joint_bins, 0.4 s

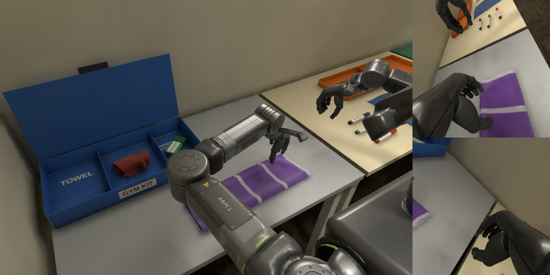R joints 91 73 -71 104 77 -67 22, 535 -368 162, 0 0 -100, 99 17 0, 30, tips 15 24 124, 21 69 125, 4 70 125, -12 70 121, -27 72 109. L joints 98 12 -89 89 81 -59 14, 494 -109 100, -2 7 -100, -41 91 8, 56, tips 15 -12 124, 21 -82 125, 4 -82 125, -13 -82 121, -28 -85 109. Torso joints 187. Base. Camera -29 429 777, 69 -35 -64, -47 -88 -3

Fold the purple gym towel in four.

128 128 128 128 128 128 128 80 128 128 128 128 128 128 128 128 128 128 128 128 128 128 128 119 80 140 67 159 118 48 148 128 128 128 128 128 128 128 128 128 128 128 128 128 128 128 128 128 128 128
